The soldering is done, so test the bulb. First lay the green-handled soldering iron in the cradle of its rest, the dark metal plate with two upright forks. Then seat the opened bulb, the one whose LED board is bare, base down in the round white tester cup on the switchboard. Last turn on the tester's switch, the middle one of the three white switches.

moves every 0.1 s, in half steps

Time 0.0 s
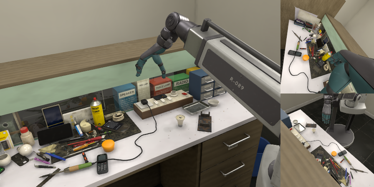C526 R505575450500600500406500535093t515490622i521603619m504605623r487605619l472601598e543534423

R497500500
hold
Ri501500500r500493502l500498501
R499500501i502500500m501500500r500464501l501481507
Rm502500500r501442485l504457503
Rm502500500r503440464l509440482
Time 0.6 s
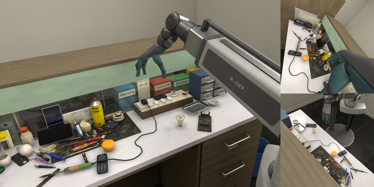C526 R505574450500600500406500535093t515490622i523603619m505605623r487569620l473581605e543534423

Ri501500500r504463462l509453467
Rr503485473l507475471
Rr501498490l502495487
Rr500499495l501499498
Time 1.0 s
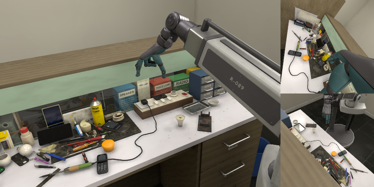C526 R505574450500600500406500535093t515490622i524603619m506605623r491533581l481533574e543534423

R508502509r500499497l501499497
R524502521
R547502538497500500500r500499498
R565504552
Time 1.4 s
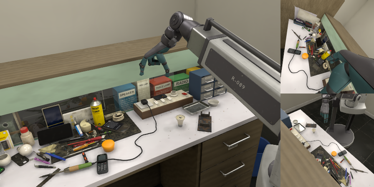C526 R511575454499600499406500535093t515490622i524603619m506605623r491532579l481532571e548534427

R568518555497500500500t500503500i500499500m500499500l501500499
R560536549497500500500t500508502i500497501m500496501r500499497l501500498
R547558541497500500500t500503500m500497500r500500499l501500500
R535578530t500507501i500497501m500496500r500500499l501500500
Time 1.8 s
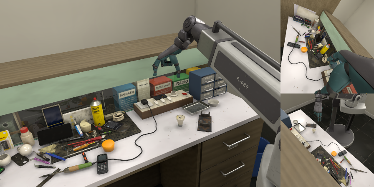C526 R525583465499600497406500535091t515495623i524601620m506602623r491531577l482532570e559540437

R530590524499500501500t500519501i499492502m500491501r500499496l501500498
R527594521497500500500t500499499i500501500m500499500r500500501l500501501
R526596523497500500500t500497498i500501500m500498499r500500501
R526596523t500495499i500495501m500501499
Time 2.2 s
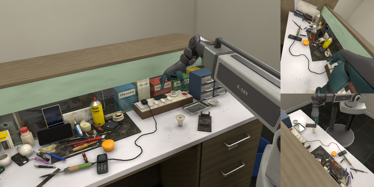C526 R532604470498600495406500535084t515500623i524599621m506598623r491531578l481532570e565558442

R526596523499500499500t501514500i500487503m500493500r500500498l501500499
R524594521497500500500t500501500i500501500m500499500r500500499l501500500
R524592521t500500499i500503500m500496500r499500500
R524588521t499497499i500501500r500500501
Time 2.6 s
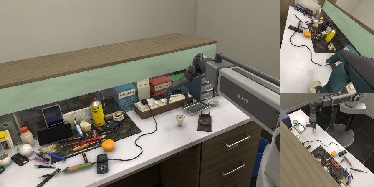C526 R538625475497600493406500534076t515504622i524595622m506595623r491531578l482532570e571575447

R519570515499500499500t500505500i500494501m500497500r500500499
R512548511t501518500i500489502m500491500r500499496l501499497
R505524506500500500500t500499500i500499500m500499500r500500499l500500501
R499508501r500500501
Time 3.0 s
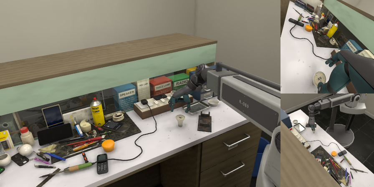C526 R541637477497600492406500534059t516513622i524587623m506588623r491531576l482532569e573585450

hold
hold
hold
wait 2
R497498500
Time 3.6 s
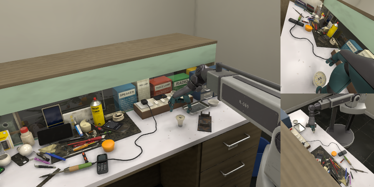C526 R541637477497600492406500534072t515504622i524591623m506591623r491531578l481532571e573585450

hold
hold
R497502500
R499516501t500502500i500499500m500499500
R501530504t500506500i500497501m500497500r500499497l501500498
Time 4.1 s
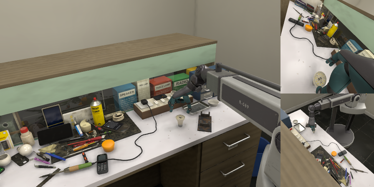C526 R541638477497600492406500534072t515504622i524591623m506591623r491531578l481532571e573586450

R501536504t500502500i500498500r500500499l501500500
R500536503t500504500i500497501r500500499l501500500
R500534500t500499500i500499500r500500501
R500528500t500502500m500498500r500500499
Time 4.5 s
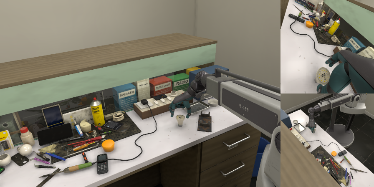C526 R542646478497600492406500534065t515508622i523588623m506588623r491531578l482532570e573593451

R500518500t500498500i500501500m501500500r500501500
R497510500m500501500
R497504500m500501500l500501501
R497502500
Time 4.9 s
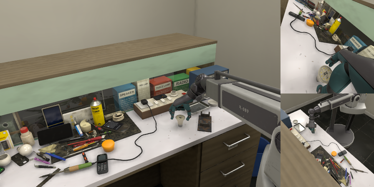C526 R542649478497600492406500534067t515507622i524588623m506588623r491532578l482532570e573595451

Rt500501500i500501500m500498500r500499500
Rt500505500i500497500m500495500
Rt500508500i500494500m500492500
Rt500511500i500491500m500490500
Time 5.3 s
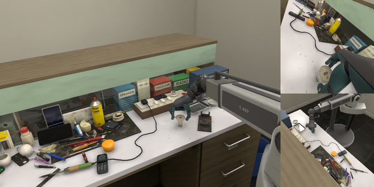C526 R542649478497600492406500534056t515513622i523584623m506582623r491531578l482533571e573595451

Ri500490500m500489500
Rt500506500i500489500m500489500
Rt500504500i500489500m500489500
Rt500496500i500499500m500499500
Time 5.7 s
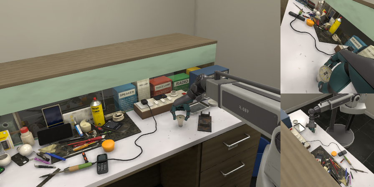C526 R542649478497600492406500534042t515515623i524573623m506571624r492531578l482533571e573595451

Rt501502499i500500499m500500499r500499497l501499498
Rr500499496l501499496
Rt501508499i500495500m500495499r500499496l502499496
Rt500507499r500499496l502499496
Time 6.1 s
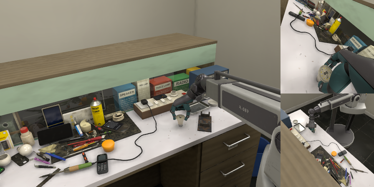C526 R542649478497600492406500534041t516516622i524574623m506572623r492530575l483531566e573595451

Rr500499496l501499496
Rt500506499r500499496
Rr500499496l501500498
R497498500r500500496l501500498
R499490499
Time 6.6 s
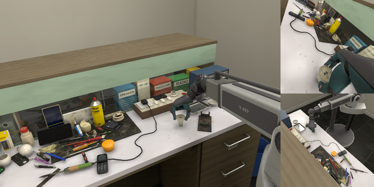C526 R541649478497600492406500534041t515516622i524573623m506571623r492529570l483531562e573595451

R499482493
R499484474
R495490456
R495494443
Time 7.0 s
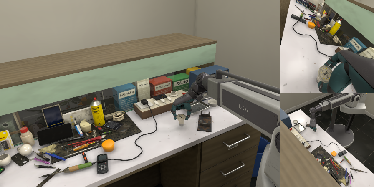C526 R541646473497600492406500535041t515516622i524573623m506571623r492529569l483531561e573592446

R495498435
R497502436
R498504443
R496512463
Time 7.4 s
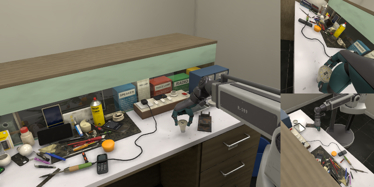C526 R541646459497600492406500535041t515516622i524573623m506571623r492529569l483531561e573592432

R497518484
R499514496
R499508499t500505499m500498499r500500498
Rt500502500i500499500m500499500r500500499
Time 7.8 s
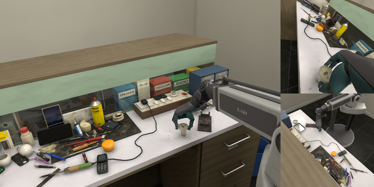C526 R541649456497600492406500534041t515516622i524573623m506571623r492529569l483531561e573594430

Rt500499500i500501500m500501500r500500501
Rr500500501
Rt500499500i500501500m500501500
Rt500499500i500501500m500501500r500500499
Rt500497500i500503500m500503500
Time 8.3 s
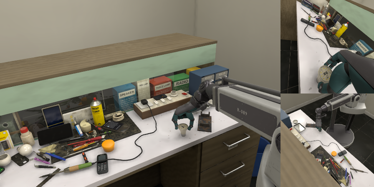C526 R541649456497600492406500534045t515514622i524575623m506573623r492529570l483530561e573594430

Rt500494500i500507500m500508500r500501502l500500502
Rt500492500i499511500m500512500r499501503l500500504
Rt500491500i499511499m500513499l499501507
Rt500495500r499501503
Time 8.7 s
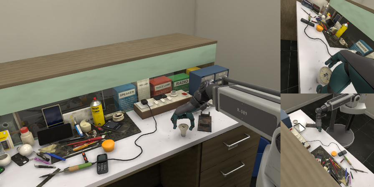C526 R541649456497600492406500534065t515506622i524586623m506585623r492530573l483530565e573594430

Rt500499500r500501503l500501505
Rm500501500r500501503l500501502
Rt500502500l500501502
Rt500502500r500500501l500501502
Rl500501502
hold
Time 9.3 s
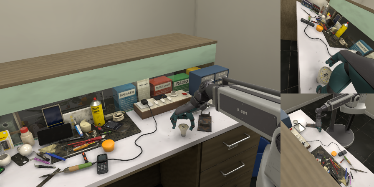C526 R541649456497600492406500534068t515506622i523589623m506589623r491531578l482532570e573594430

R499496501
R497478503
R496454504t500502500m500499500
R486436505500502500500i500501500
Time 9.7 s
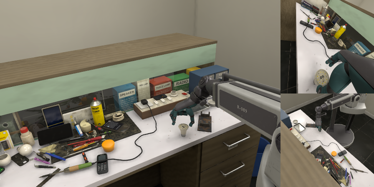C526 R540642457497600492406500535067t515507622i523589623m506588623r491531578l482532570e573590430

R471432504500506500500t500510500i500497501m500495500r500499498l501500499
R443448500500510500500t500502500i500499500m500497500r499500500l500500501
R419470497501516499500t500503500i500496500m500495500r499500500
R406486490501520499500i500494500m500496500r500500501
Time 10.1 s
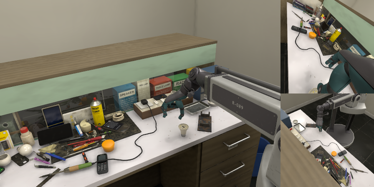C526 R526632457497600493410501544058t515512622i523585623m506583623r491531578l481532570e563581429

R399494483501520499500i500497500m500496500
R396498477501522499500t500502500i500497500
R398498470501522499500t500503500i500497500r500500499
R403496463503522500500t500509499i500496500m500495499r500500497l501500499
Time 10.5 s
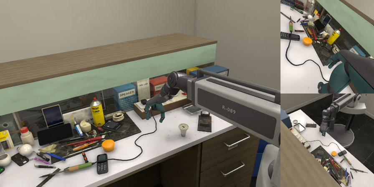C526 R504631452498600494418502558051t515515622i523581623m506580623r491531578l481532571e544580421

R403496458503522500500t500499500i500502500m500499500r500500499l501500500
R406498452501522501500t500499500i500502500
R410498447500522500500t500509499i500495500m500496500r500499498l501500499
R411496443501522499500t500499500i500501500m500501500r500499500l500500501
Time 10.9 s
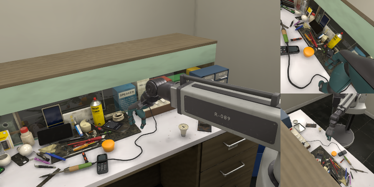C526 R483630441498600496429502571043t515520622i523579623m506577623r491531577l482532570e526579409

R410496444501524499500i500499500r500500501
R410496447501524499500r500500501
R409496450501524499500
R406496455503524500500r500500499l501501500
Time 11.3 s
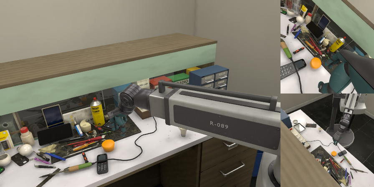C526 R463629429499600498444501583050t515515622i523580623m506580623r491531579l481532571e505578396

R403496458501522501500
R403496461500522500500
R403498463501522499500
R403502463501522499500
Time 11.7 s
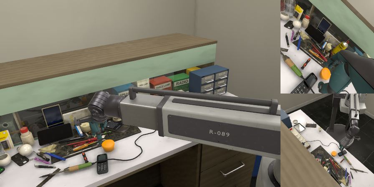C526 R441628421499600500459500591050t515515622i523580623m506580623r491531578l482532570e482578387

R404506465500522500500
R413524468500518500500
R422544473500516500500
R432558475500512500500
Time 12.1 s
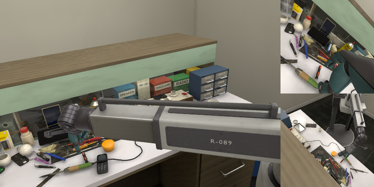C526 R422635414500600500472500596050t515515622i523580623m506580623r491531578l482532570e460582380

R442562480500508500500
R458552486500506500500
R475532493500504500500
R489514497500502500500
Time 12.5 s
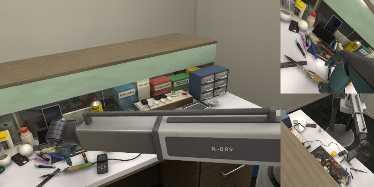C526 R414645411500600500476500597050t515515622i523580623m506580623r491531578l482532570e449592377

hold
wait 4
R501500501
hold
hold
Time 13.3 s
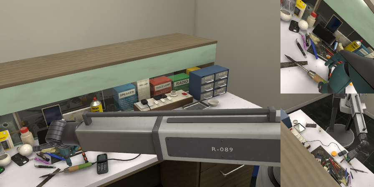C526 R414645411500600500476500597050t515515622i523580623m506580623r491531578l482532570e448592377

R500500503
hold
R501504501t500502500i500502500m500499500
R503518500i500499500m500498500
R507534499t500503500m500497500
R507542499
